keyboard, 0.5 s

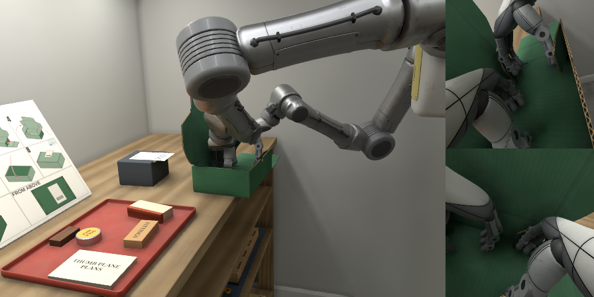R 51 341 1092, -15 95 -27, -87 0 50, 67, tips 12 9 134, 25 92 135, 6 93 135, -11 93 131. L -4 359 1006, 0 100 0, 13 0 -99, 43, tips 14 -19 133, 25 -79 135, 7 -78 134, -11 -81 132. Base. Camera 1226, -1 26 97, 100 4 0

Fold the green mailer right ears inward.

R> r4 s1 x8 thumb 0 10 0 index 0 -4 0 middle 0 -3 0 L> x15
